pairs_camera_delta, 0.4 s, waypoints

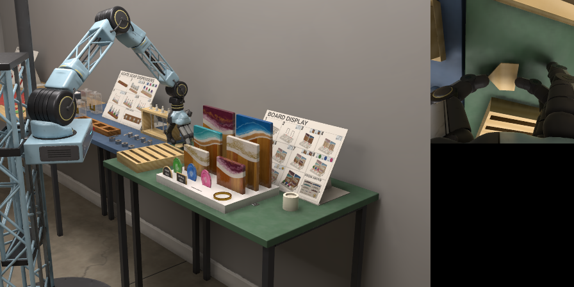R -176 6 2708, 3 96 27, 77 15 -62, 49, tips 0 -38 160, 30 98 175, 0 35 161, -30 96 175. Base. Camera 812, 0 -96 -29

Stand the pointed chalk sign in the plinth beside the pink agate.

position x=+1 y=-20 z=-6 rotation rx=+0.6 ry=-0.4 rz=+0.9 grip=-15 thumb thumb_x=+0 thumb_y=+3 thumb_z=+0 index index_x=+0 index_y=-1 index_z=+0 middle middle_x=+0 middle_y=-7 middle_z=-2 ring ring_x=+0 ring_y=-1 ring_z=+0 | base forward=+0 left=+0 turn_left=+0.0
